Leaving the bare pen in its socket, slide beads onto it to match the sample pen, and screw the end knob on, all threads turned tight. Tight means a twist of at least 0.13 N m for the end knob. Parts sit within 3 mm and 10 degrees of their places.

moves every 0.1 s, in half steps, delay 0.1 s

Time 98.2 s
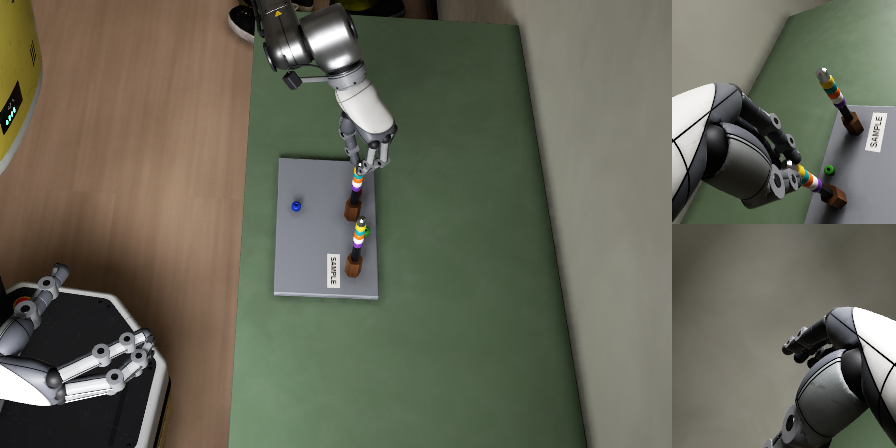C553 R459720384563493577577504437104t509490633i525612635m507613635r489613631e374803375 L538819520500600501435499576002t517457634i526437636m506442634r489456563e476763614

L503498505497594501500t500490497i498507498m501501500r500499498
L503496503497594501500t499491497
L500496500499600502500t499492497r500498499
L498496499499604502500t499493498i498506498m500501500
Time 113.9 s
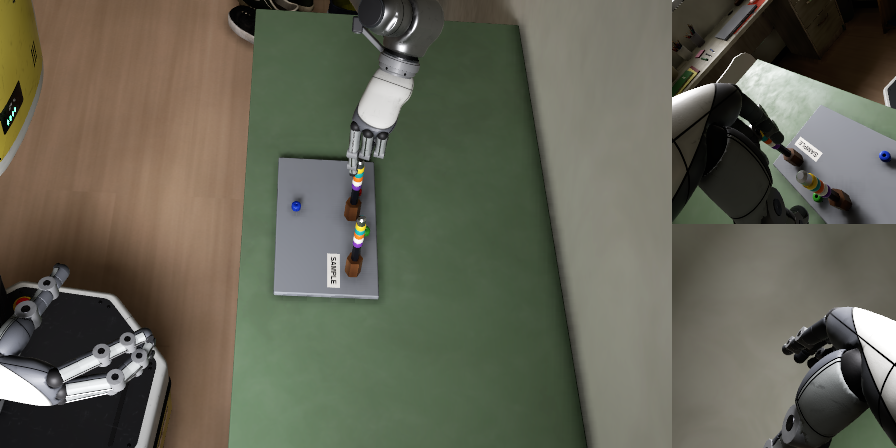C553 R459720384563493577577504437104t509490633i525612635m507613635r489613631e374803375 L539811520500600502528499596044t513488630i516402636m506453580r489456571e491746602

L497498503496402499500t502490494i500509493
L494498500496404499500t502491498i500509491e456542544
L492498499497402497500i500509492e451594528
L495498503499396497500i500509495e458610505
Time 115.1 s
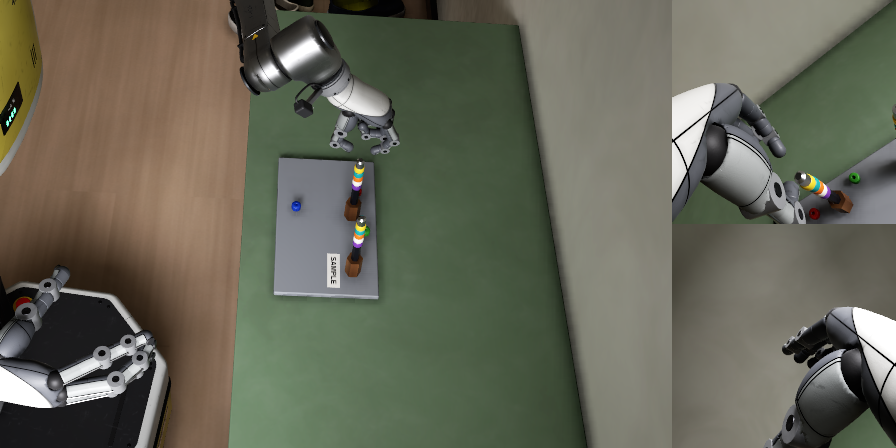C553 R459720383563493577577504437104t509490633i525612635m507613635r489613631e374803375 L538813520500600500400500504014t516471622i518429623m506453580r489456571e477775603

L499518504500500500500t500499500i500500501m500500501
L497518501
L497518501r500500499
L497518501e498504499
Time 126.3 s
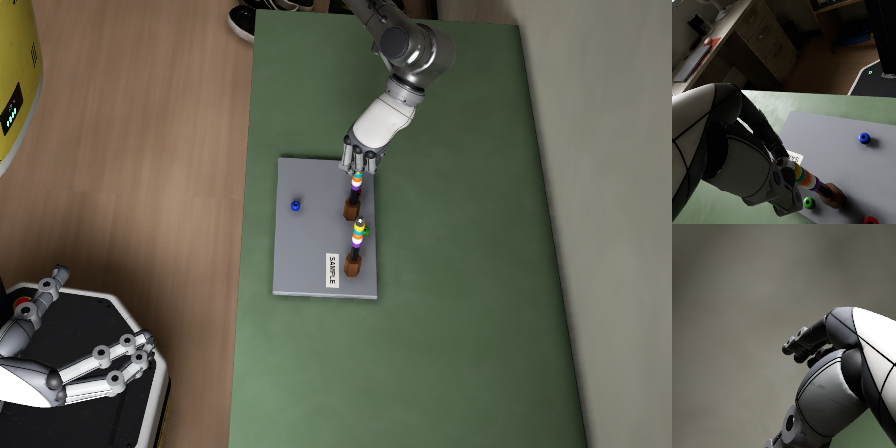C553 R459720383563492577577504437104t509490633i525612635m507613635r489613631e374803375 L539822520499600499564501577000t518459621i519436623m507452568r489454560e495750592

R499498504 Lt501474488
L497498501501504498500t500474488
L497498501501518498500t500474488
L497498501500528500500t500474488
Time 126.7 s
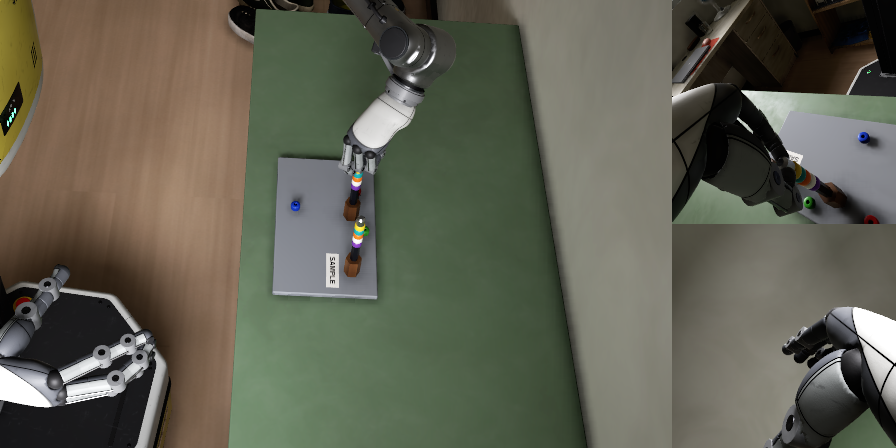C553 R459720384563493577577504437104t509490633i525612635m507613635r489613631e374803375 L539822520500600500566500575000t518459622i519436623m507452568r489454560e495750592

L497498501500520500500t500474488
Lt500474488
Lt500474488
Lt500474488
L499498504500506500500t500474488
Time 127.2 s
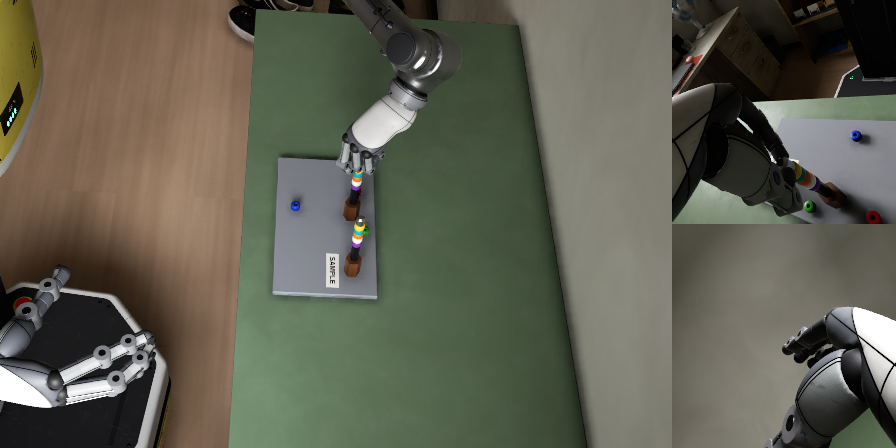C553 R459720384563493577577504437104t509490633i525612635m507613635r489613631e374803375 L539822520500600500574501568000t518459622i519436623m507452568r489454560e496751588

L497498503500520500500t500474488
L497498501501528498500t500474488e513494468
L497500501501520498500t500474487
Lt500474487
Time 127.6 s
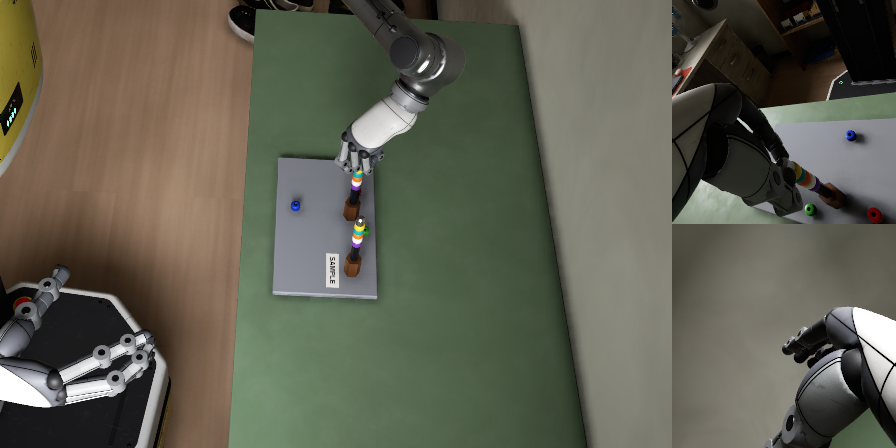C553 R459720383563493577577504437104t509490633i525612635m507613635r489613631e374803375 L539822520500600500581500559000t518459622i519436623m507452568r489454560e498750585

Lt500474487
Lt500474487
Lt499482493i504520488
Lt500496499i501505498
L499500504500502500500t500501500i500499500
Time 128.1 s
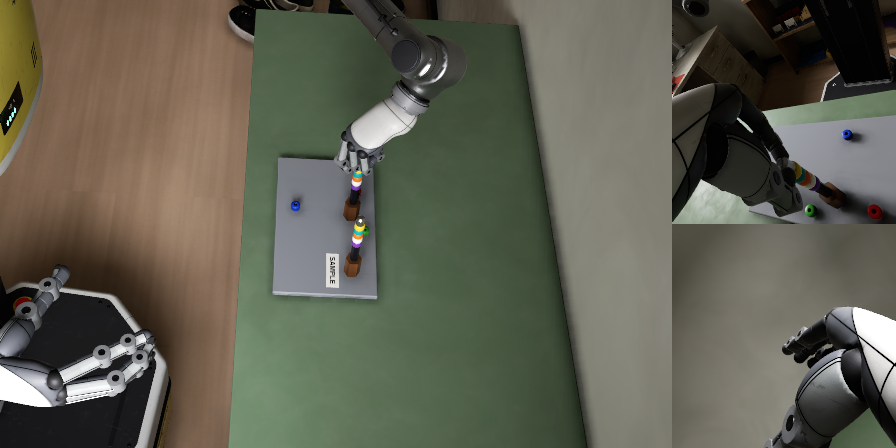C553 R459720384563493577577504437104t509490633i525612635m507613635r489613631e374803375 L539822520500600500582500557000t518459622i519436623m507452568r489454560e498750585

hold
Lt500501500
L497498501t500501500i500500499
Lt499504500i499497500
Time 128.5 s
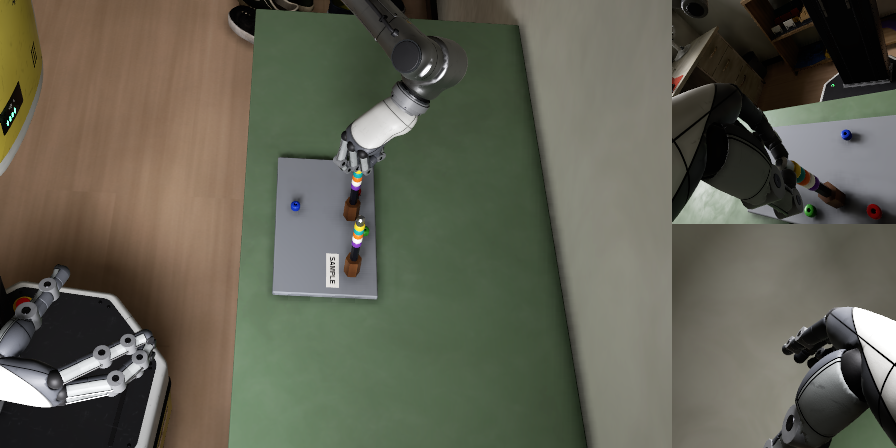C553 R459720383563493577577504437104t509490633i525612635m507613635r489613631e374803375 L539822520500600500583500556002t518461622i518434624m507452568r489454560e498750584

Lt499509500i499493500m500501505r500502504
Li499494500m500502508r500501506
Lt499504500i500498500m500502508r500501507
Li500501500m500500506r500501506
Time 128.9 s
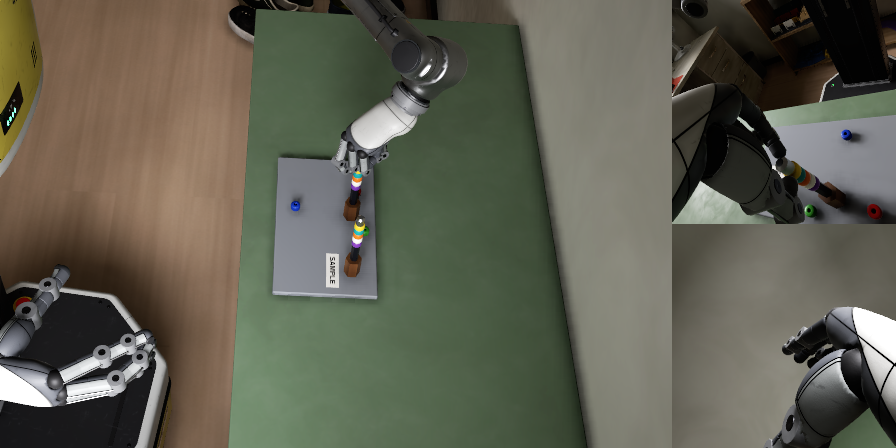C553 R459720384563493577577504437104t509490633i525612635m507613635r489613631e374803375 L539822520500600500583500556012t517469622i518428624m507453572r489455564e498750584

Lm500499504r500501505
Lm500499503r500501503
hold
Lr500500501
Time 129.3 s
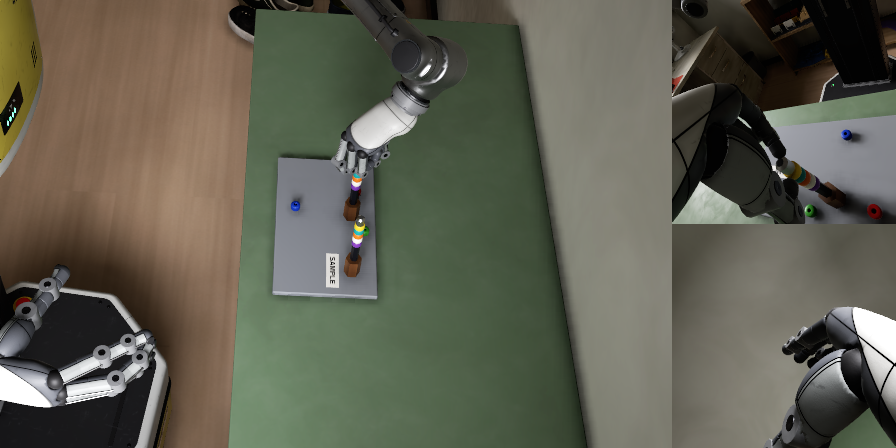C553 R459720384563493577577504437104t509490633i525612635m507613635r489613631e374803375 L539822520500600500583500556012t516469622i518429624m507453580r489457571e498750584

L499498502500488500500
L499500504500450500500
L496500505501416498500e466498581
L496498507499398497500
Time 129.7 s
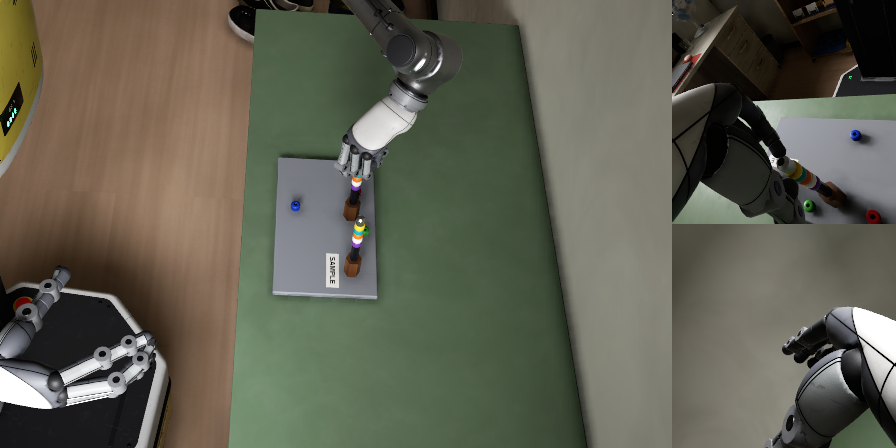C553 R459720383563492577577504437104t509490633i525612635m507613635r489613631e374803375 L539822520500600501561499579012t516469622i518429624m507453580r489456571e495750593

L496496507498396499500
L496498505498398499500e459482577
L497500503497400497500
L496500501497406497500e454522556
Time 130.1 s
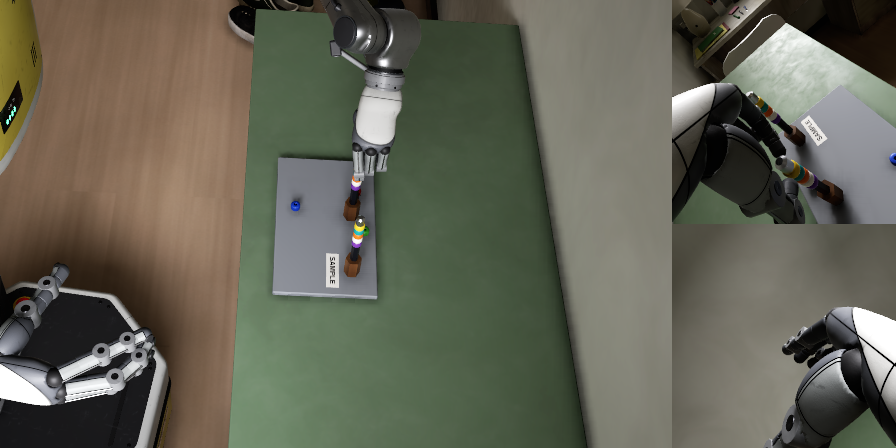C553 R459720384563493577577504437104t509490633i525612635m507613635r489613631e374803375 L539822521500600502501498600012t516469622i518429624m507453580r489456571e488747606

L492498499494410498500e444580542
L494498500497406497500e444606523
L497498503499400497500
L497498501499396497500
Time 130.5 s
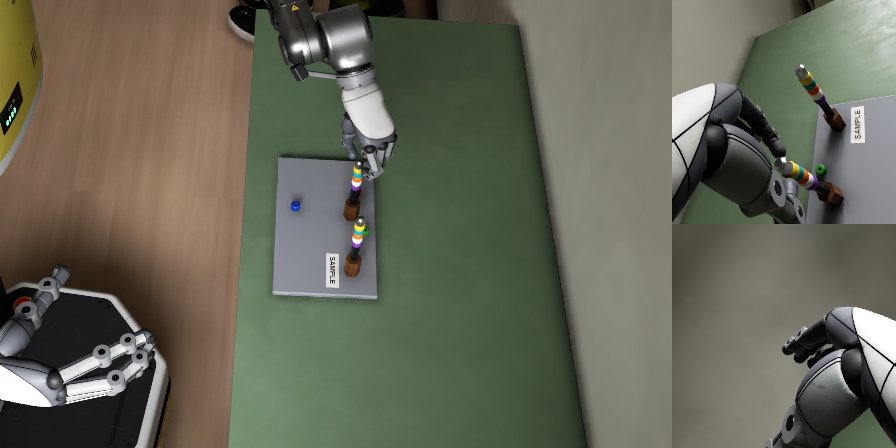C553 R459720384563493577577504437104t509490633i525612635m507613635r489613631e374803375 L538822521499600501432499573012t516469622i518429624m507453580r489456571e476763614

L496500499499394496500
L496500499501394496500
L498498499501398496500
L498498499501430496500
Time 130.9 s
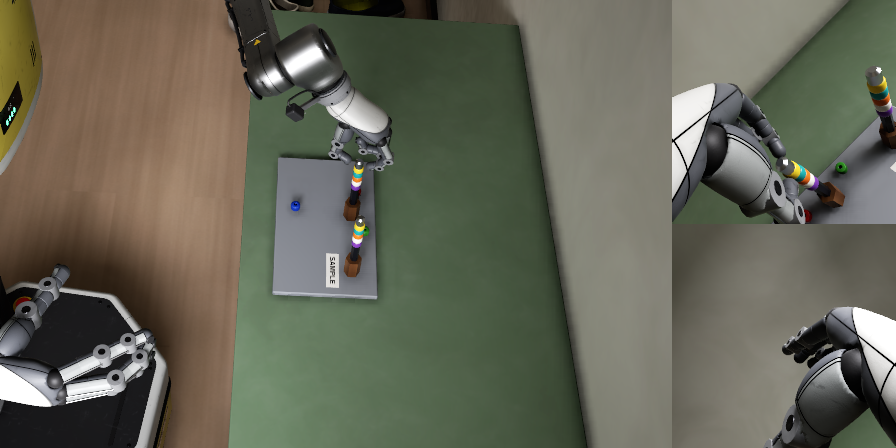C553 R459720384563493577577504437104t509490633i525612635m507613635r489613631e374803375 L538822521499600499401499516012t516469622i518429624m507453580r489456571e473777607

L498498499503468499500
hold
hold
Lt500499500i500501500
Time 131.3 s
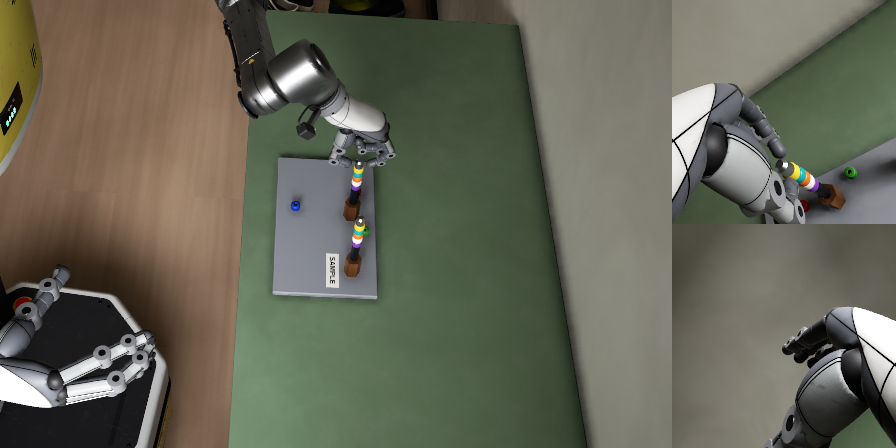C553 R459720384563493577577504437104t509490633i525612635m507613635r489613631e374803375 L538822520500600499400500493012t516469622i518429624m507453580r489456571e474784599

Lt501496500i501504500
Li501505500
Lt501496500i501505500
Lt501496500i500505500
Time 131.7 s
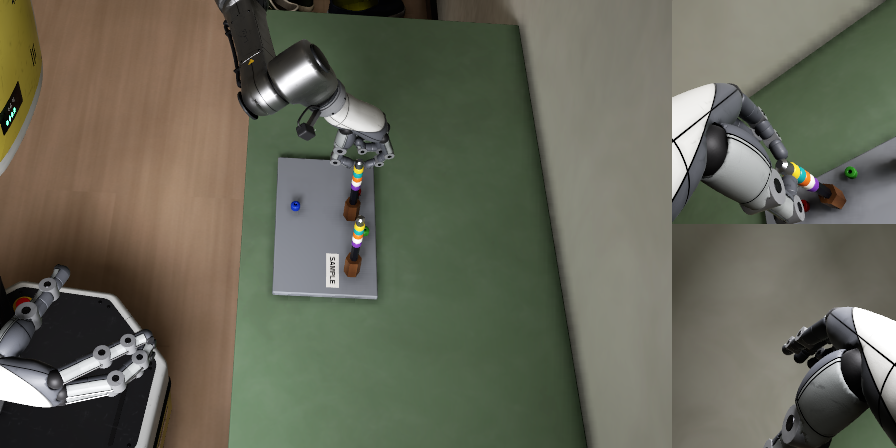C553 R459720383563493577577504437104t509490633i525612635m507613635r489613631e374803375 L538822520500600500400500493006t517466622i519433624m507453580r489456571e474784599

Lt501496500i500505500
Lt500496500i500505500
Lt500497499i500503498
Lt501486495i503514492m500500498r500500498
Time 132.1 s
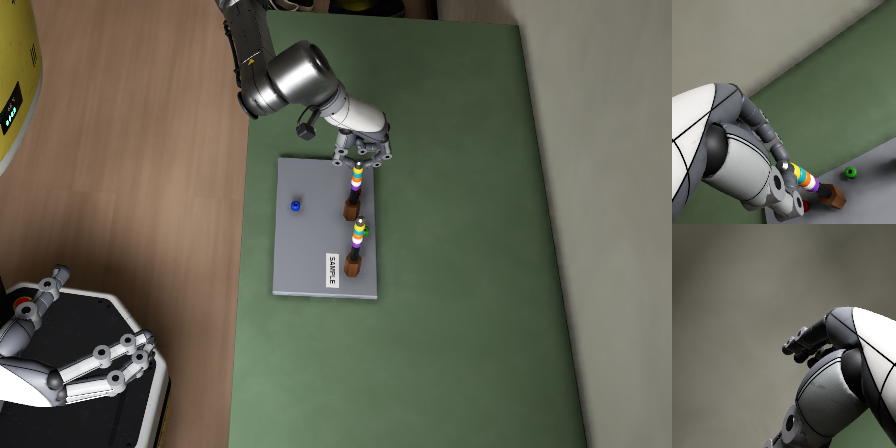C553 R459720384563493577577504437104t509490633i525612635m507613635r489613631e374803375 L538822520500600500400500493002t517463622i519437624m507453580r489456571e474784599

Lt502476489i505523485m500500496r500500497
Lt503472486i506527482r500500497
Lt503473487i506526483m500500497r500500497
Lt502478490i505523486m500500497r500500497
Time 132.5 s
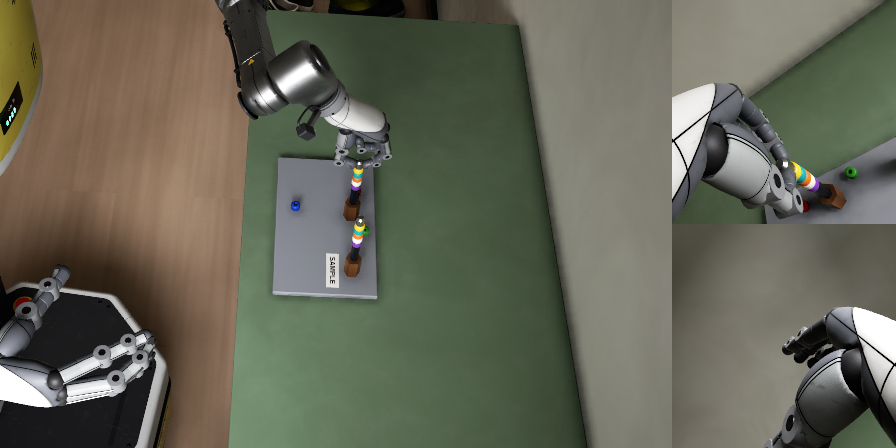C553 R459720384563493577577504437104t509490633i525612635m507613635r489613631e374803375 L538822520500600500400500493000t518461622i519437623m507453576r489456568e474784599

Lt501484494i503518491m500500497r500500497
Lt501488495i503514493m500500497r500500497
Lt501488495m500500497r500499497
Lt502484493i498517490m500500497r500499497
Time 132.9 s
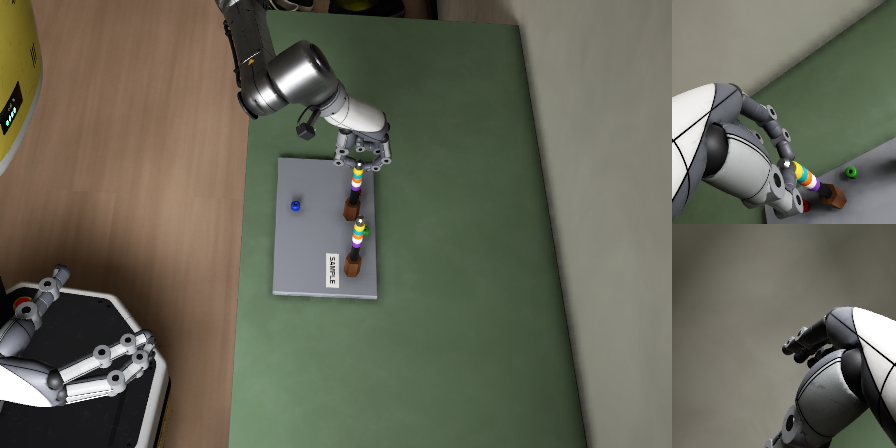C553 R459720384563493577577504437104t509490633i525612635m507613635r489613631e374803375 L538822520500600500400500493000t518461622i523437624m507453572r489456564e474784599

Lt502485494m500500497r500499497
Lt502485494i503517491m500499498r500499498
Lt502485494m500499498
Lt501485494m500499499r500498499
L497498503500506500500t501485494
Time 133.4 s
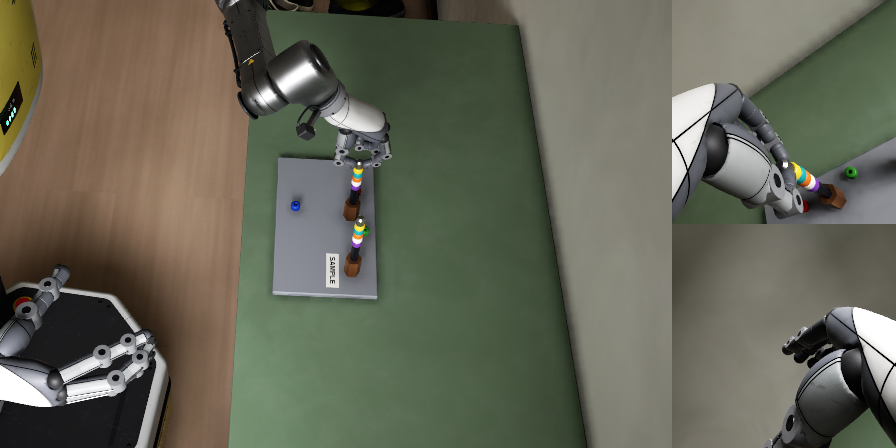C553 R459720384563493577577504437104t509490633i525612635m507613635r489613631e374803375 L538822520500600500400500493000t518461622i519437624m507452568r489455561e474784599

L497498501500520500500t501485494
L499498502500526500500t501485494
L499498504500518500500t502483493i504518490
Lt502482492i504519489
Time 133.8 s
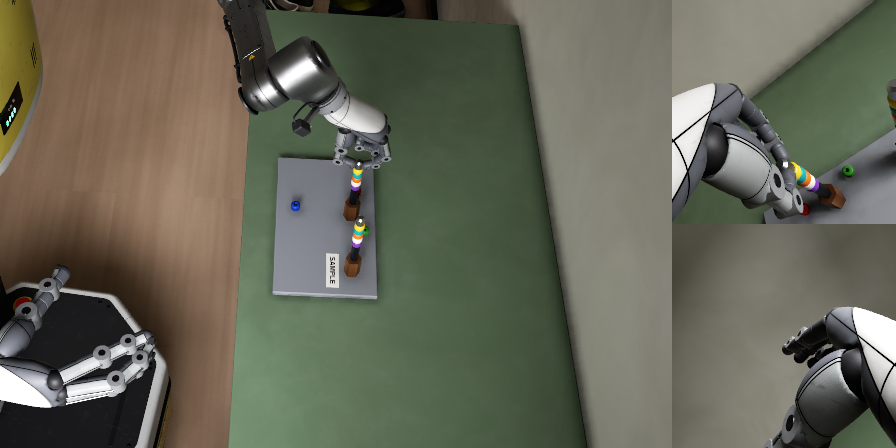C553 R459720383563493577577504437104t509490633i525612635m507613635r489613631e374803375 L538822520500600500400500504000t518461622i519437624m507452568r489453560e474782601

Lt502482492
Lt502482492
L499498502500506500500t502482492e504490506
L499498504500520500500t502482492e502480518
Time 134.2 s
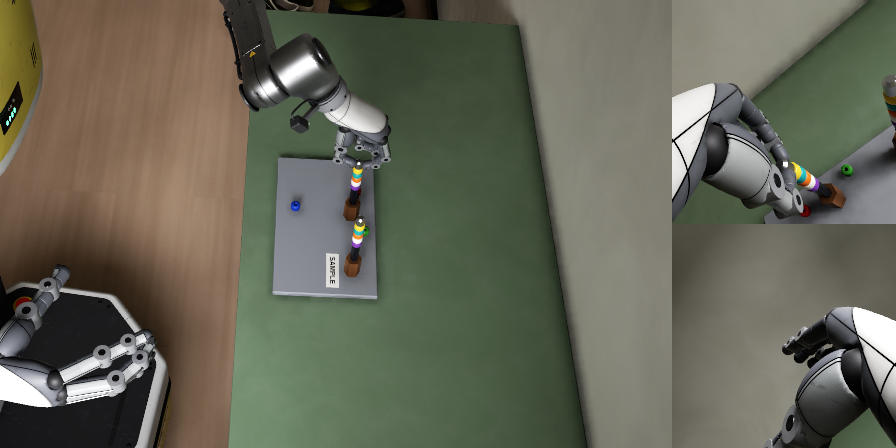C553 R459720384563493577577504437104t509490633i525612635m507613635r489613631e374803375 L538822520500600500400500507000t518461622i519437624m507452568r489453560e473782602

L499498504500532500500t502483493i504518490
L497498503500538500500t502484493
L499498502498532499500t502480492i504521488
L497498501498518499500t502478490i505523486
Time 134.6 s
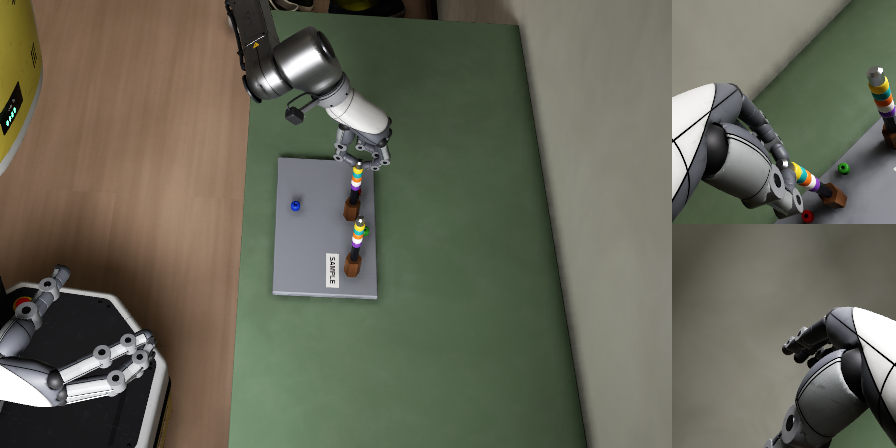C553 R459720384563493577577504437104t509490633i525612635m507613635r489613631e374803375 L538822520500600501404500526000t518461622i519437624m507452568r489453560e473777607

Lt503475488i506526483
Lt503473486i506528480
Lt503473486
Lt503473486
L497498501500502500500t503473486
L497498501500514500500t503473486
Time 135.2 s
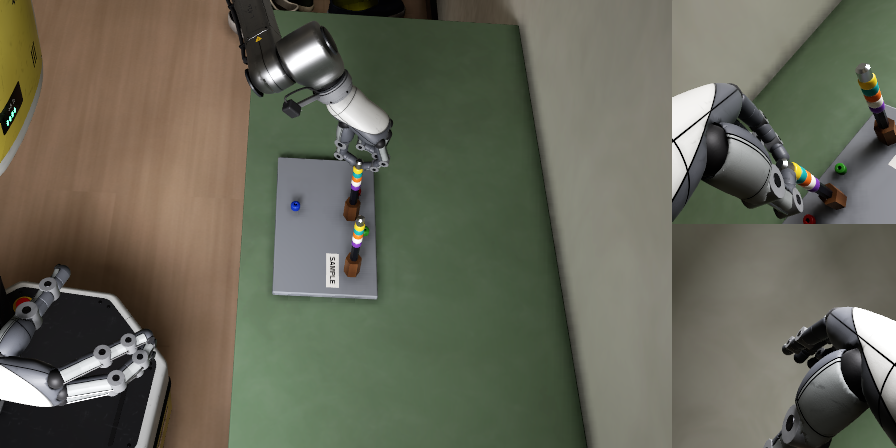C553 R459720384563493577577504437104t509490633i525612635m507613635r489613631e374803375 L538822520501600500406501534000t518460622i519437624m507452568r489453560e473776609

L499498502499528502500t503473486
L499498502499538502500t503473486
L499498502500538500500t503473486
L499498502500526500500t503473486
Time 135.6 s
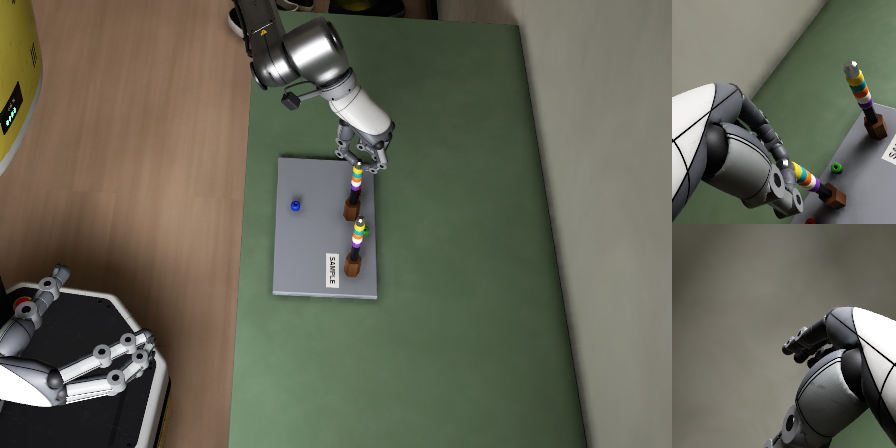C553 R459720384563493577577504437104t509490633i525612635m507613635r489613631e374803375 L538822520501600500414500552000t518461621i519437624m507452568r489453560e473771612

L497498501500512500500t503473486
Lt503473486
Lt503473487
L497498501499502502500t503473487
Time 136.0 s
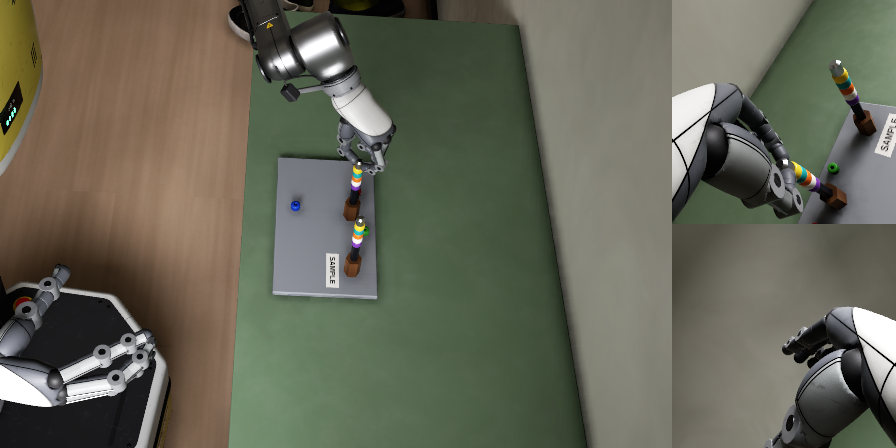C553 R459720384563493577577504437104t509490633i525612635m507613635r489613631e374803375 L539822520501600500419501558000t518461621i519437624m507452568r489453560e473770613

L497498501499514502500t503473487
L497498501500528500500t503473487
L497498501500524500500t503473487
L497498501500512500500t503473487
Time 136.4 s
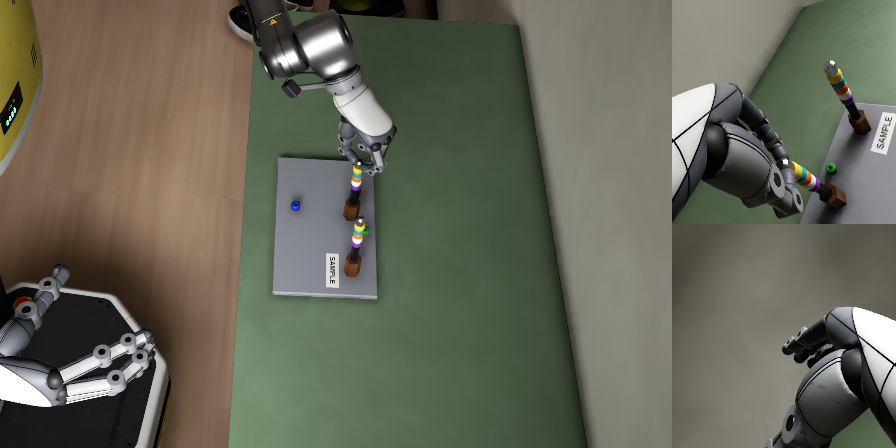C553 R459720384563493577577504437104t509490633i525612635m507613635r489613631e374803375 L539822520501600500425501566000t518460622i519437624m507452568r489453560e474767614

Lt503473487
Lt503473487
Lt503473487
L497498501499514502500t503473487e510478501
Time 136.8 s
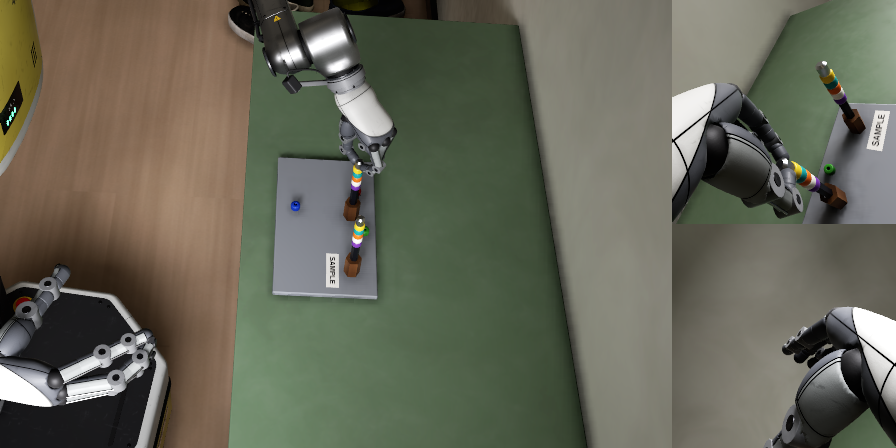C553 R459720384563493577577504437104t509490633i525612635m507613635r489613631e374803375 L539822520501600500428501569000t518460622i519437624m507452568r489453560e474766614

L497498501501528503500t503473487
L497498501500526500500t503473486i507529479
L497498501500512500500t503473486
Lt503473486
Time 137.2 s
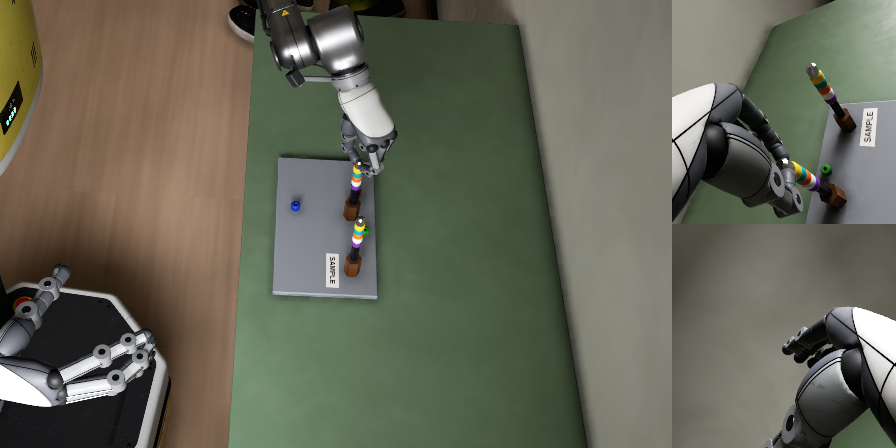C553 R459720384563493577577504437104t509490633i525612635m507613635r489613631e374803375 L539822520501600500438500578000t518460622i519437624m507452568r489453560e476761615

Lt503473487
L497498501500502500500t502473487
L497498501500514500500t502473486
L497498501500528500500t502473486
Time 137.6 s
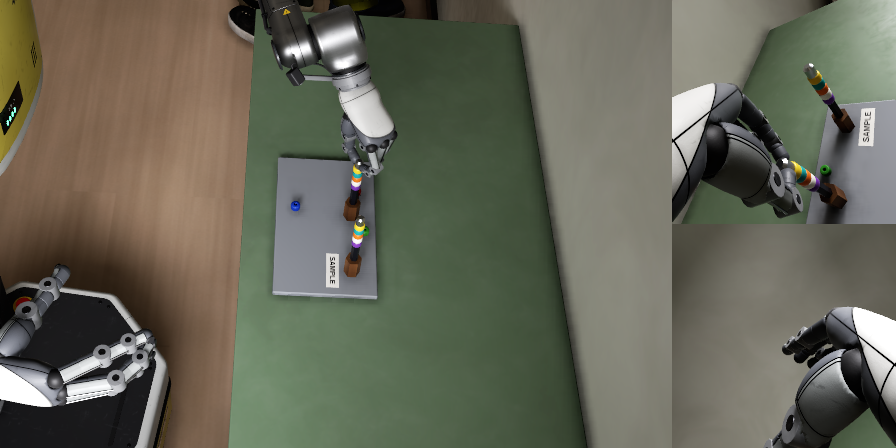C553 R459720384563493577577504437104t509490633i525612635m507613635r489613631e374803375 L539822520501600500441500581000t518460622i519437624m507452568r489453560e477760615

L499498502500524500500t502473486
Lt502473487
L497498501t502473487
L497498501500502500500t502473487
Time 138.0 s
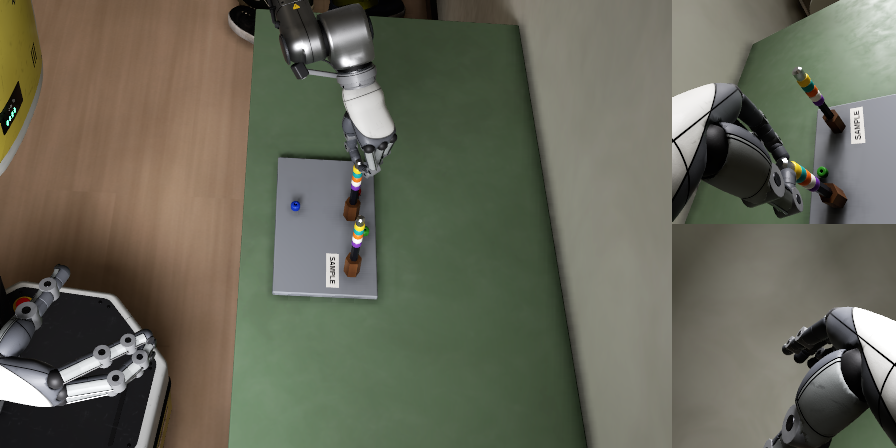C553 R459720384563493577577504437104t509490633i525612635m507613635r489613631e374803375 L539822520501600500450500586000t518460622i519437624m507452568r489453560e478757615

Lt502473487
Lt502473487
L497498501500502500500t502473487
L497498501500514500500t502473487
L497498501500528500500t502473486
L497498501500526500500t502473486
Lt502473487
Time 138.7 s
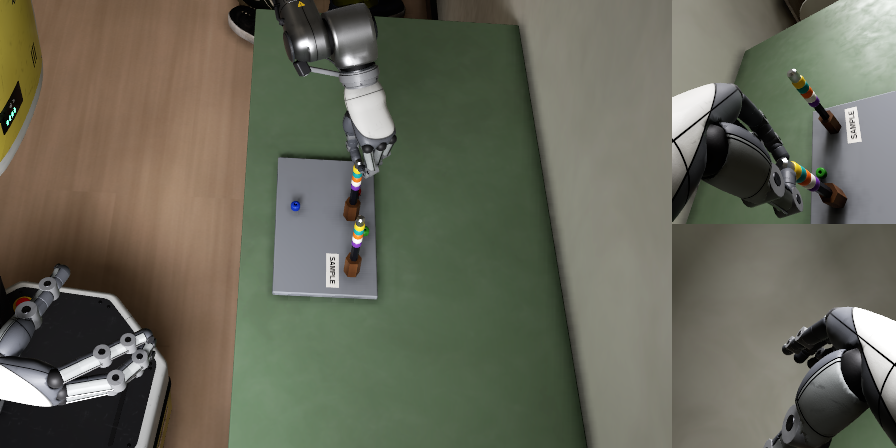C553 R459720384563493577577504437104t509490633i525612635m507613635r489613631e374803375 L539822520501600500458500591000t518460622i519437624m507452568r489453560e479755614

L497498501t502473487
Lt502473487
Lt502473487
L497500501502514501500t502473487
L497500501502528501500t502473487
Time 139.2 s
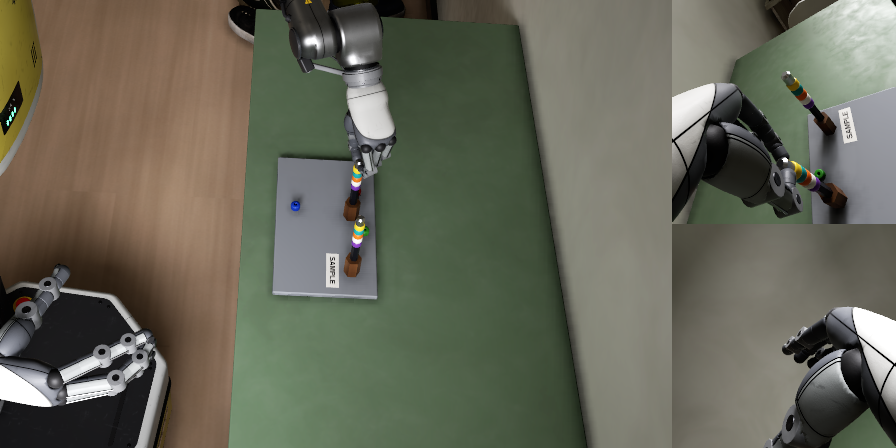C553 R459720384563493577577504437104t509490633i525612635m507613635r489613631e374803375 L539822520501600500462500593000t518460622i519437624m507452568r489453560e480754614

L497498501500526500500t502473487
Lt502473487
L496498501t502473487
Lt502473487
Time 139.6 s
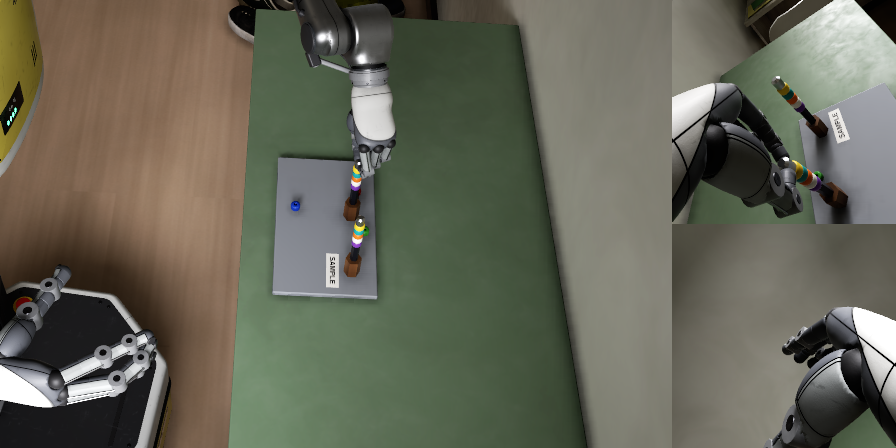C553 R460720384563493577577504437104t509490633i525612635m507613635r489613631e374803375 L539822520501600500476500597000t518460622i519437624m507452568r489453560e482751613

Lt501477489i506526483
Lt500490496i502512494
Lt500501500i500500501
Li500499500
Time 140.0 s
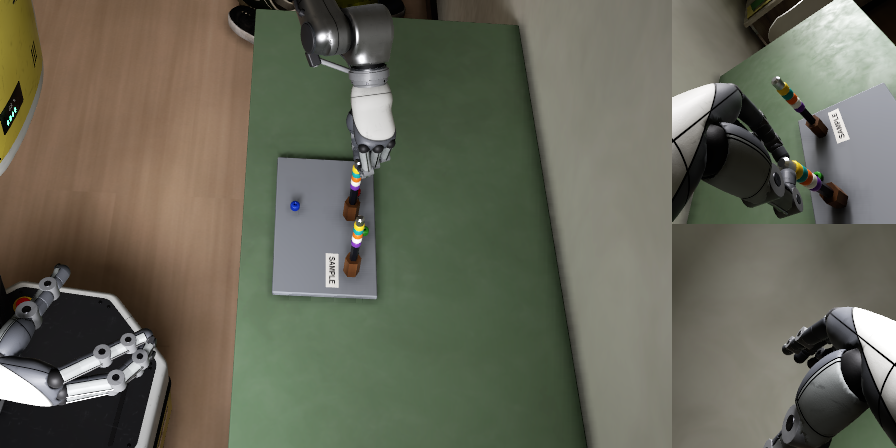C553 R459720384563493577577504437104t509490633i525612635m507613635r489613631e374803375 L539822520501600500476500597000t518461622i519437624m507452568r489453560e482751613

hold
Lt500500499i500499499
Lt500502500i500498500
Lt499506500i499494499m500501502r500501502
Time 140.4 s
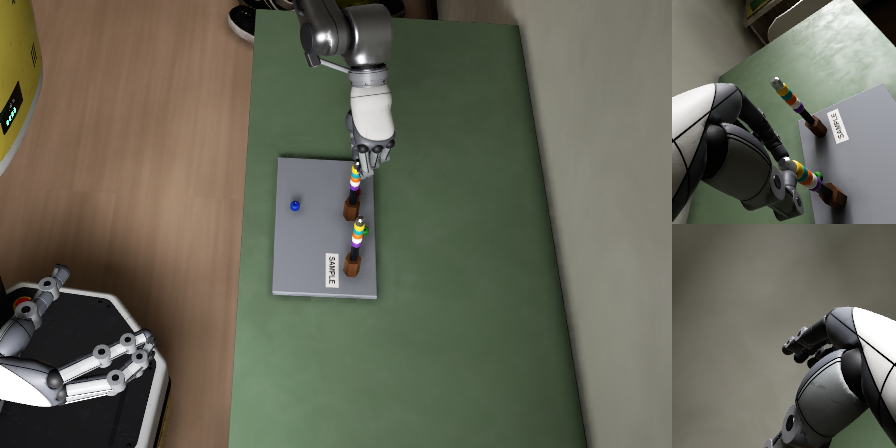C553 R459720384563493577577504437104t509490633i525612635m507613635r489613631e374803375 L539822520501600500476500597003t518463622i518435624m507452568r489453560e482751612

Lt499507500i499494499m500501506r500503506
Lt499505500m500502508r500503507
Li500499500m500501508r500502507
Lm500500506r500501505
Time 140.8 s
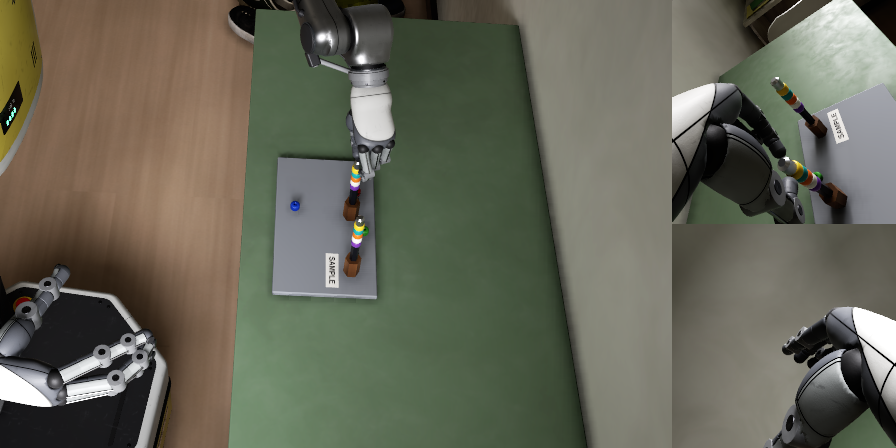C553 R459720384563493577577504437104t509490633i525612635m507613635r489613631e374803375 L539822520501600500476500597012t517469622i518429623m507453574r489456566e482751612

hold
Lr500500502
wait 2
L495500503
L493500502500498500500
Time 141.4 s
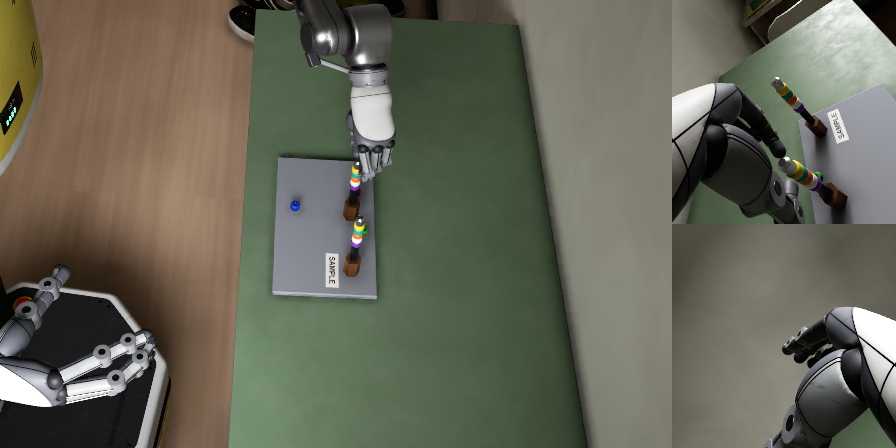C553 R459720384563493577577504437104t509490633i525612635m507613635r489613631e374803375 L539822520501600500476500597012t516469622i518429623m507453579r489457571e482751612

L491500501501468503500e481540506
L496500501499430502500e456588511
L495500503500404500500e447612501
L497498503501394498500
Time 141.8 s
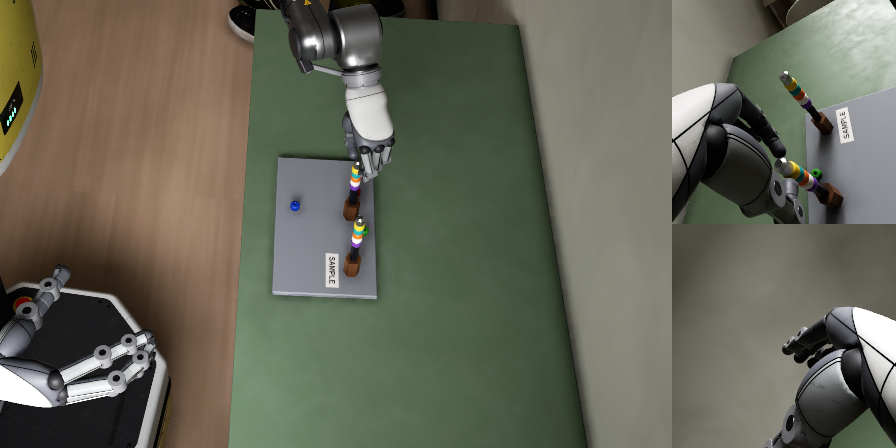C553 R459720384563493577577504437104t509490633i525612635m507613635r489613631e374803375 L538822520499600500447499585012t516470622i518429623m507453579r489457571e475765614

L496498501501388498500
L496500499501388496500
L498498499501416496500m499500501
L498498499501458496500
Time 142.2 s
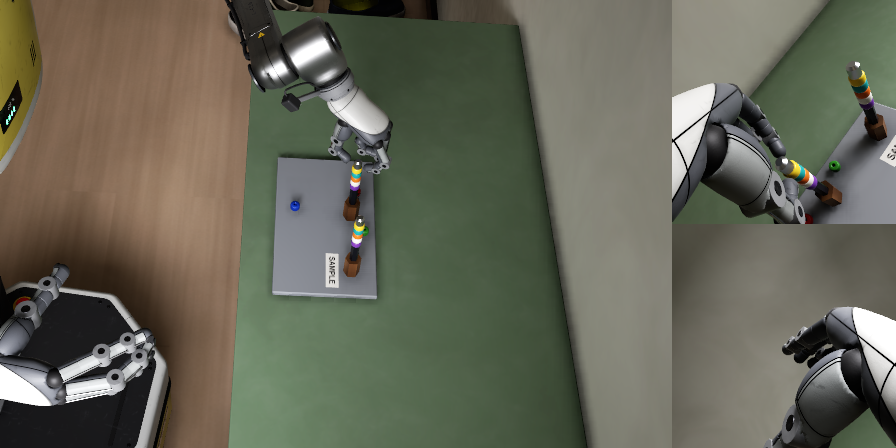C553 R459720384563493577577504437104t509490633i525612635m507613635r489613631e374803375 L537822520499600499403499523012t516470622i518429623m507453580r489457571e471783604

hold
hold
hold
Lt500497500i500503500
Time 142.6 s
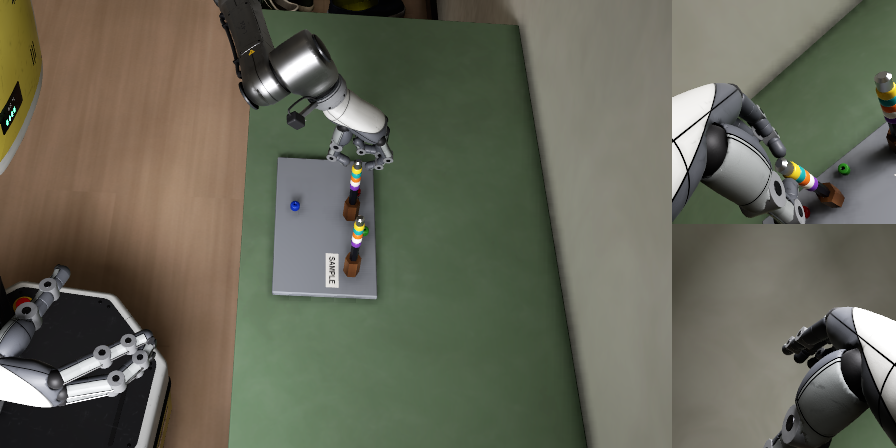C553 R459720384563493577577504437104t509490633i525612635m507613635r489613631e374803375 L537822520500600500401500513012t516470622i518429623m506453580r489457571e471784603

Lt500496500i500505500
Lt500496500
Lt501496500i501505500
Lt501496500i501505500
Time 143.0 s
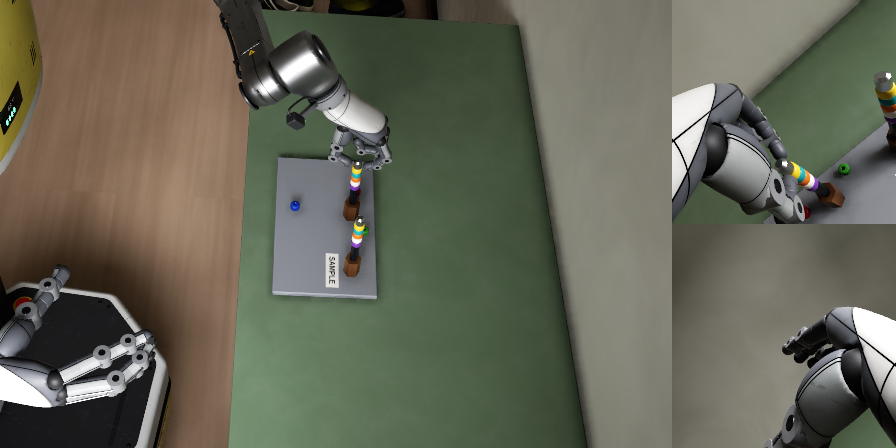C553 R459720383563493577577504437104t509490633i525612635m507613635r489613631e374803375 L537822520500600500401500513007t517466622i518432624m506454580r489457571e471784602

Lt501496500i501505500
Lt500496500i500505500
Lt500495498i500506497m500499500
Lt501484493i503517490m500500497r500500497
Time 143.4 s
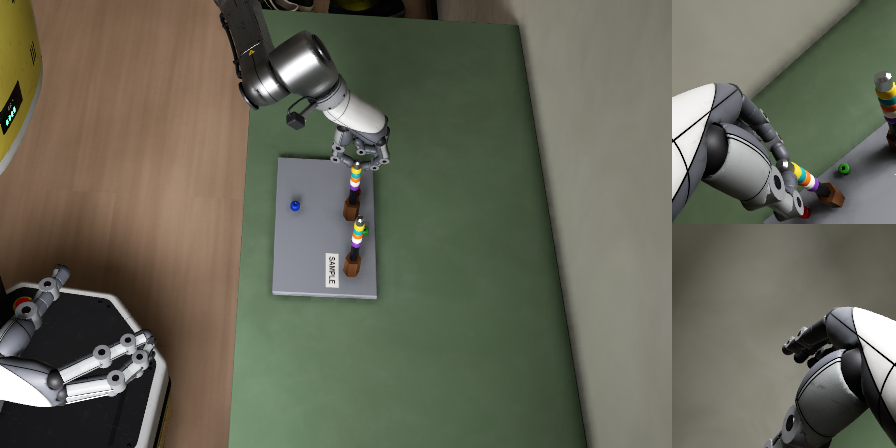C553 R459720384563493577577504437104t509490633i525612635m507613635r489613631e374803375 L537822520500600500401500513002t517463622i519436625m506454580r489457571e471784602

Lt503474487i506526482m500500496
Lt503472486i506526482r500500497
Lt503472487i506527482m500500497r500500497
Lt503473487m500500497r500500497
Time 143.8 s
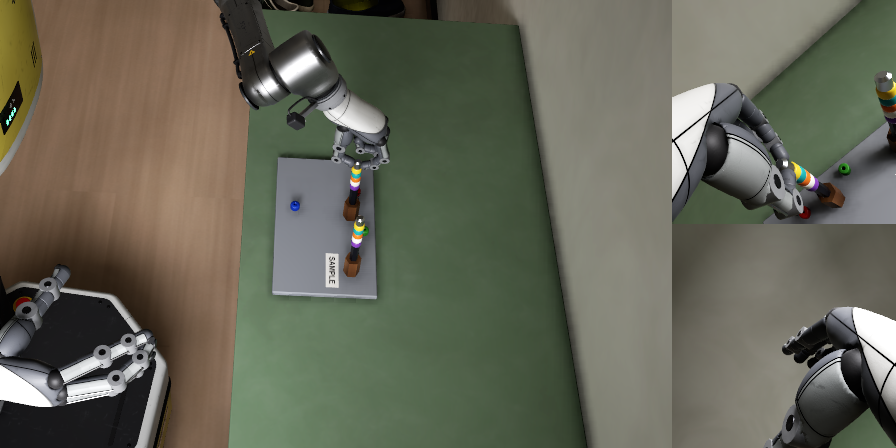C553 R459720384563493577577504437104t509490633i525612635m507613635r489613631e374803375 L538822520500600500401500513000t518461621i519437623m507453576r489457568e471784602

Lt503473487m500500497r500500497
Lt503473487m500500497r500499497
L497498503500510500500t503473487m500500497r500499497
L497498501502526501500t503473487m500500497r500499497
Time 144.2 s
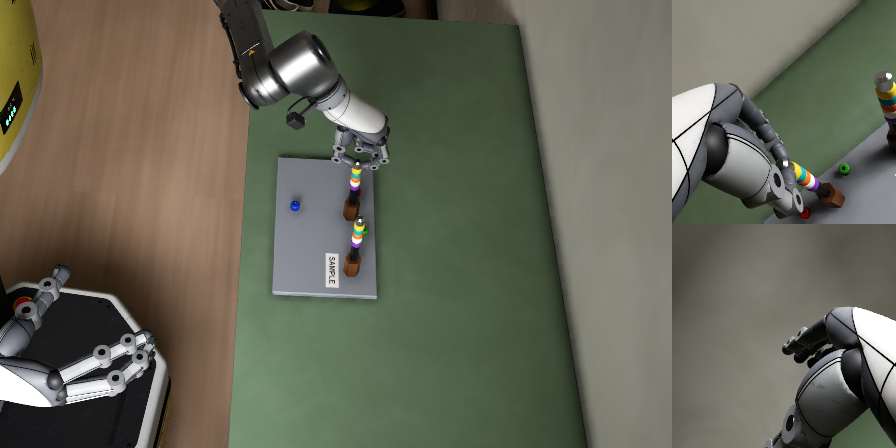C553 R459720384563493577577504437104t509490633i525612635m507613635r489613631e374803375 L538822520500600500401500514000t518460621i519437623m507453572r489456564e471784602

L499498502500526500500t503473486m500499497
L497498503499514502500t502474487r500499498
Lt502474487m500499498
Lt502474487m500499499r500498499
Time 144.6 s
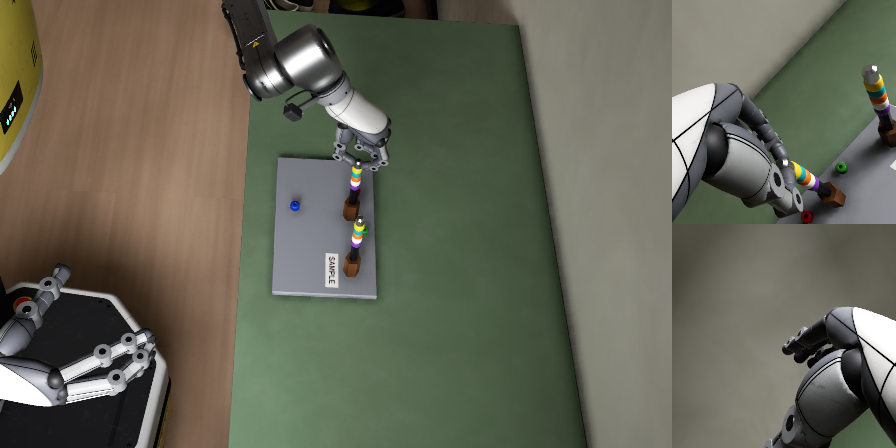C553 R459720384563493577577504437104t509490633i525612635m507613635r489613631e374803375 L538822521499600500404499527000t518460621i519437624m507452568r489454560e471781606

Lt502474487
L497498501500510500500t502474487
L497498501500526500500t502474487
L497498501500536500500t502474487i506528481
L497498501500540500500t502474487
